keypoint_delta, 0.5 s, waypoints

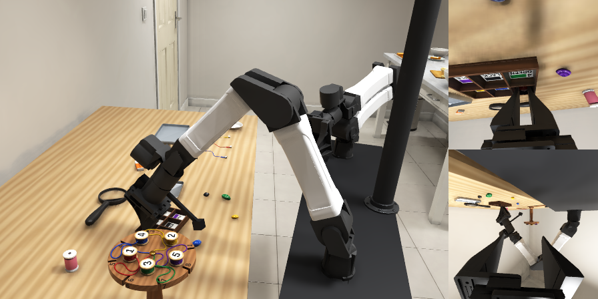R 241 478 1046, -66 27 -71, 71 -10 -70, 75. L -169 590 829, -52 83 20, -36 0 -93, 16. Camera 609, 1 41 91, 100 -3 0

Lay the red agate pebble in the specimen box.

R500500500 L500500500497500492503500508
